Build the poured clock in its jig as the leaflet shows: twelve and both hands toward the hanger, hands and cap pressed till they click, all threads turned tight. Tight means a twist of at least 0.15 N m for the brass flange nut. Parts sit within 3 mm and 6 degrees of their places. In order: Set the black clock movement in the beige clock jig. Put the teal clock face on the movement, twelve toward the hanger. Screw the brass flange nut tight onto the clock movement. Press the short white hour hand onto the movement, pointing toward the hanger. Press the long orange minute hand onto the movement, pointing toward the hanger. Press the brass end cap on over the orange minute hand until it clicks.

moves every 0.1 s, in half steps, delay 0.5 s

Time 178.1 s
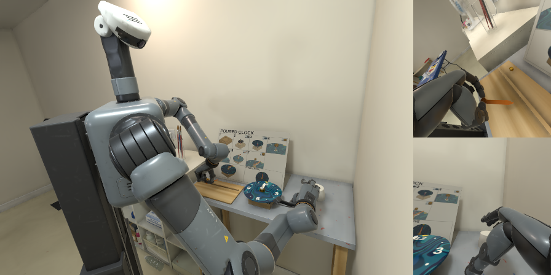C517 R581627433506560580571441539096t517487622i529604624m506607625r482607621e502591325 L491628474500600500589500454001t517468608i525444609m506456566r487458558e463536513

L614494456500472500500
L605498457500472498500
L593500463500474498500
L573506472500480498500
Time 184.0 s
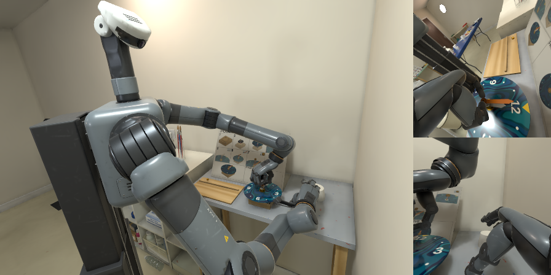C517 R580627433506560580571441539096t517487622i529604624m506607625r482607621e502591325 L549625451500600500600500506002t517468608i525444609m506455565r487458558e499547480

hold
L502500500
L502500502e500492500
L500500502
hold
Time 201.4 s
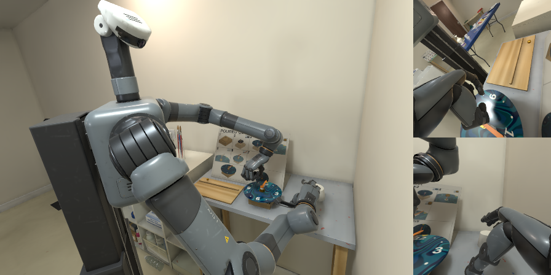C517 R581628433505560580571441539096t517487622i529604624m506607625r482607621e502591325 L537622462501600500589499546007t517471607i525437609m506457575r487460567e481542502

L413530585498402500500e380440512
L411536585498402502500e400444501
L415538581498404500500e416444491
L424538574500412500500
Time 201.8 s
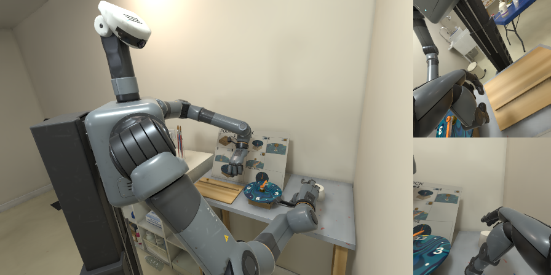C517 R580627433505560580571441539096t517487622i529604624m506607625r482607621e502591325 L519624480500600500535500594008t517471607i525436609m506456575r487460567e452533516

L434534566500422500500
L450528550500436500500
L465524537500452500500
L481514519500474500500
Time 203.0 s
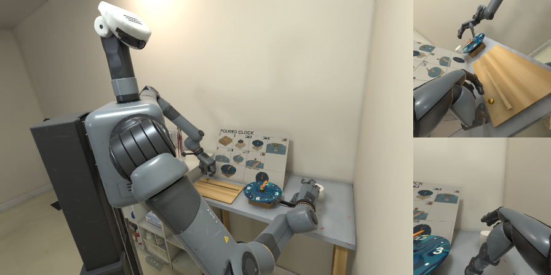C517 R581627433506560580571441539096t517487622i529604624m506607625r482607621e502592325 L487638512500600500416500554008t517471607i525436609m506456575r487460567e422516515

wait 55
L494514492
L490526488
L494526490
L498520496
L498512500
hold
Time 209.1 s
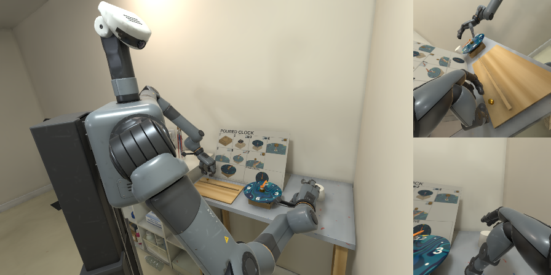C517 R580627433506560580571441539096t517487622i529604624m506607625r482607621e502592325 L486639512500600500416500554008t517471607i525436609m506456575r487460567e423517516

hold
Lt501498500i500502500
Lt500496500i499505500
hold
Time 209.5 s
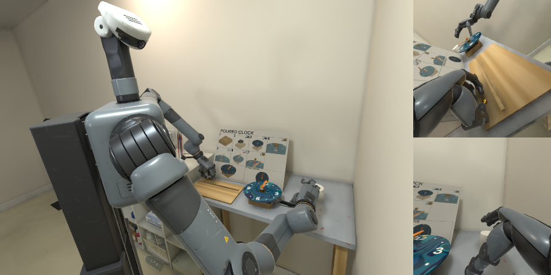C517 R580627433506560580571441539096t517487622i529604624m506607625r482607621e502592325 L485644510500600500416500554008t517471607i525436609m506456575r487460567e423520516

Lt500497500i500505500
Li499505500
Lt500498500i499505500
Lt500501500i500501499r500500499
Lt501498498i500502497m500500497r500500497
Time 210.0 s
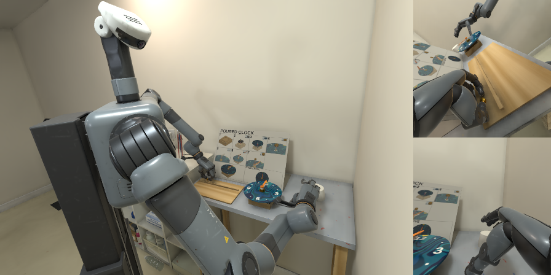C517 R580627433506560580571441539096t517487622i529604624m506607625r482607621e502592325 L485644510500600500416500554003t517467607i525440609m506456575r487460567e423520516

Li500502498
Lt501495499i500504499m500500497r500500497
Lt501496499m500500497r500500497
Lm500500497r500500497
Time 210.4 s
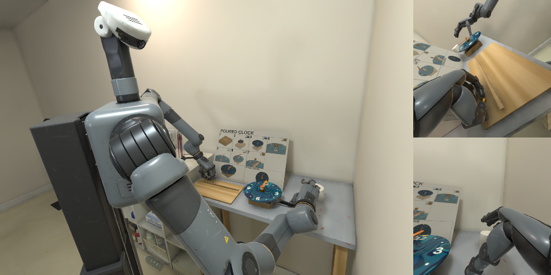C517 R580627433506560580571441539096t517487622i529604624m506607625r482607621e502592325 L485644510500600500416500554001t517467608i525444609m506456575r487460567e423520516

Lm500500497r500500497
Lm500500497r500500497
hold
L500502500m500500497r500499499
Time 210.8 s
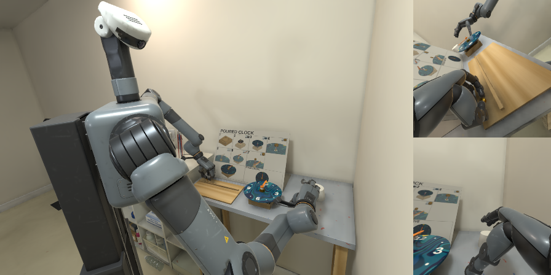C517 R580627433506560580571441539096t517487622i529604624m506607625r482607621e502592325 L485644510500600500416500554000t517467607i525444609m506456571r487460563e423520516

hold
hold
Lr500499499
hold
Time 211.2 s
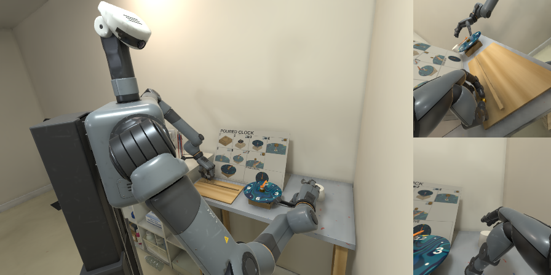C517 R580627433506560580571441539096t517487622i529604624m506607625r482607621e502592325 L485644510500600500416500554000t517467607i525444609m506456567r487460559e423520516

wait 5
Le492506500
Le482508497
hold
Le484510497
Le480516497
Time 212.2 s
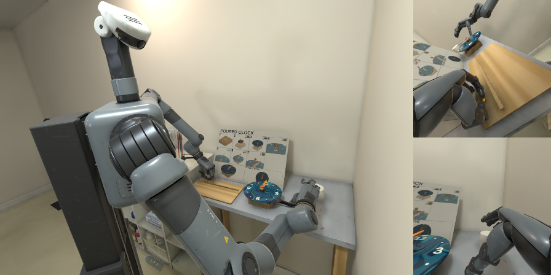C517 R580627433506560580571441539096t517487622i529604624m506607625r482607621e502592325 L485644510500600500416500554000t517467607i525444609m506456565r487458558e423520516

Le476514495
L500502502500498500500e480512495
Le480514495
Le478518495
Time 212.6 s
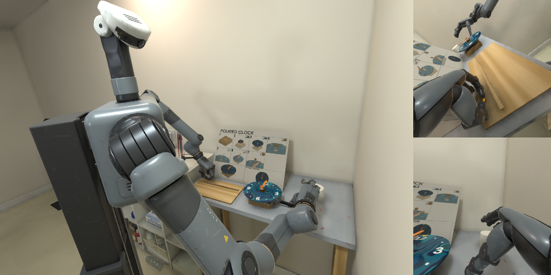C517 R580627433506560580571441539096t517487622i529604624m506607625r482607621e502591325 L485644510500600500416500555000t517467607i525444609m506456565r487458558e420522516

Le472518491
Le470522489
L500500500e468524491
L500500502e464532487
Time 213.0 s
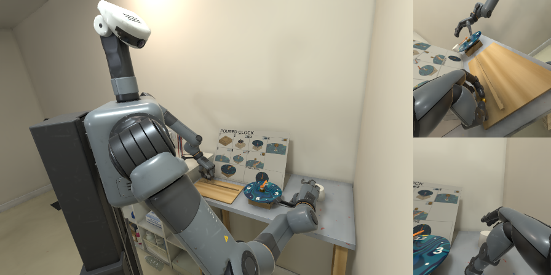C517 R580627433505560580571441539096t517487622i529604624m506607625r482607621e502591325 L485644510500600500416500554000t517467607i525444609m506456565r487458558e416525515

Le462534485
Le461542481
Le459546477
L500500500e457554471
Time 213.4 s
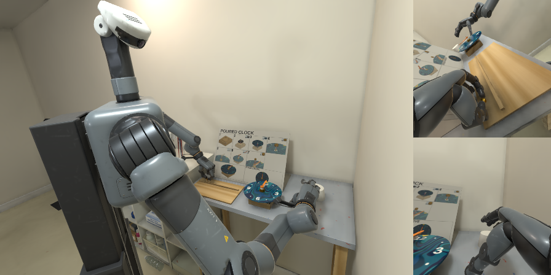C517 R580627433505560580571441539096t517487622i529604624m506607625r482607621e502591325 L485644510500600500416500554000t517467607i525444609m506456565r487458558e410529513

L498490502e469536477
L498470502t500498500i500503498m500500501e478496489
L510456490502496500500m500500502r500500501e494472502
L529456473502490500500r500500502e512460512
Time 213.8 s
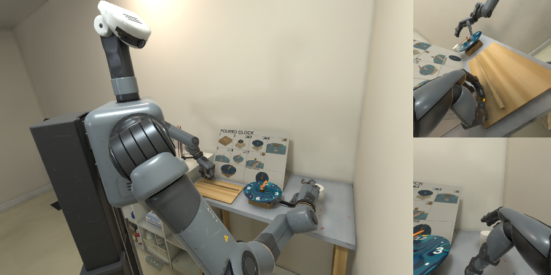C517 R580627433505560580571441539096t517487622i529604624m506607625r482607621e502591325 L485644510500600500416500554000t517467607i525444609m506456565r487458558e401538509

L552462454500484500500i500502499m500500502e529458521
L572464436500478500500r500500502e537476521
L583462423498474500500e520526507
L587462417498472500500e506586488
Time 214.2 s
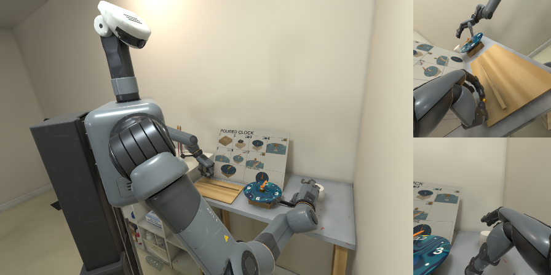C517 R580627433505560580571441539096t517487622i529604624m506607625r482607621e502591325 L486639509500600500415500553000t517467608i525444609m506456566r487458558e396540506

L589464419500470498500e511624474
L589468421500470498500t501496499i500503499
L589474421500470498500t501496498r500500499
L593480419500472498500t501495498i500504498m500500499
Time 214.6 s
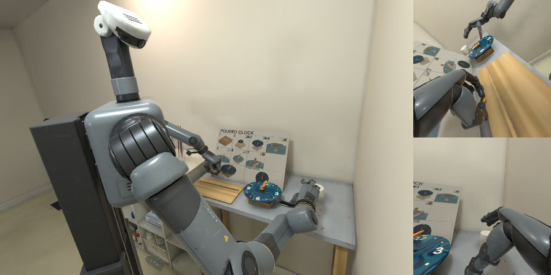C517 R581628433506560580571441539096t517487622i529604624m506607625r482607621e502591325 L500631497499600500408499540000t517467608i525444609m506456568r487458561e402537510

L593488419500472498500i500505498m500500498r500500498
L591492419500472500500
L585494421500472500500
L576498428500476498500m500500499r500500499
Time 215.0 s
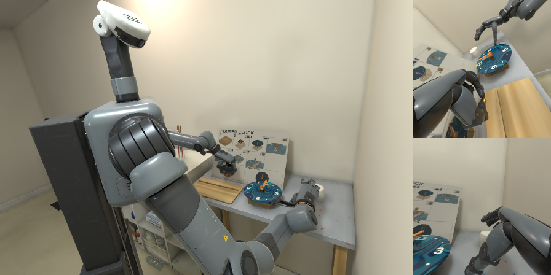C517 R580627433506560580571441539096t517487622i529604624m506607625r482607621e502591325 L519624479499600500402499519000t517467608i525444609m506456568r487458561e409563504

L564502442500480498500
L547506456500484500500
L529508473500488500500t501496498i500504497
L510504490
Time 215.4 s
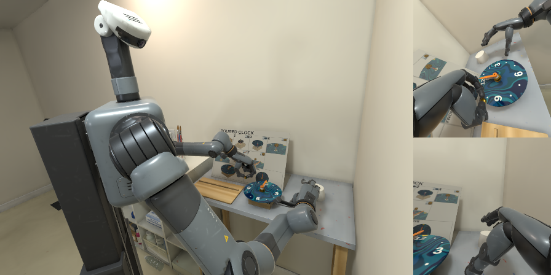C517 R581627433506560580571441539096t517487622i529604624m506607625r482607621e502591325 L539622462499600500400499498000t517466608i525444610m506456566r487458559e431583493

Lt501497499i500503498m500500502r500500501
Lr500500502
Lm500500502
Lr500500502
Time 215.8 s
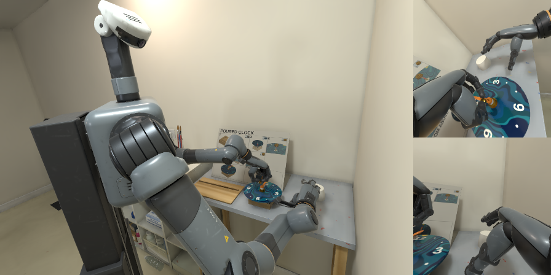C517 R581628433506560580571441539096t517487622i529604624m506607625r482607621e502591325 L550623452499600500401499485000t517467608i525444610m506456565r487458558e444589484

hold
hold
hold
hold
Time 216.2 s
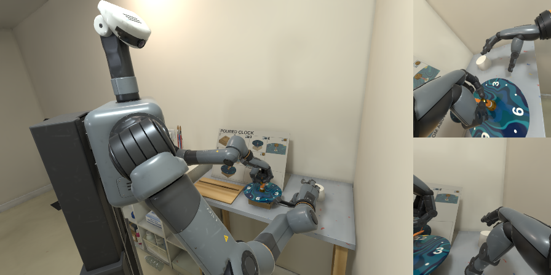C517 R580627433506560580571441539096t517487622i529604624m506607625r482607621e502591325 L549623452500600500401500484000t517467608i525444609m506456567r487458560e444589484

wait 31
L502506500498500512500
L506510500497500522500
L506506498497500516500
L502504498
L498504500500500502500
